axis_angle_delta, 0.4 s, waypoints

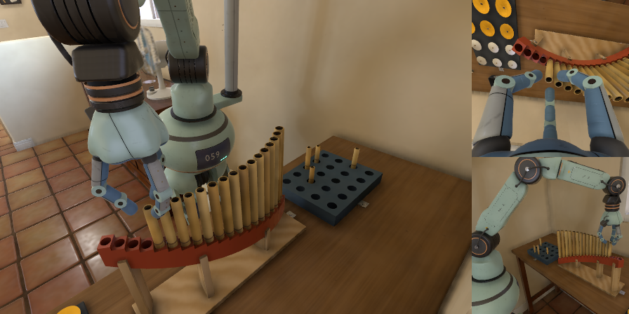R 458 -353 270, 1 -2 -100, 33 94 -2, 29, tips 0 -23 146, 19 10 146, -20 10 146. Base. Camera 780 -421 520, -69 50 -52, 62 79 -7

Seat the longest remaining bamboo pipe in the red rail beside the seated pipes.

position: -2.2 5.3 2.5; rotation: 0.61 0.79 0.06 0.1; gripper: 3.3; thumb: 0.0 -0.1 0.0; index: 0.2 0.2 0.1; middle: -0.1 0.2 0.0
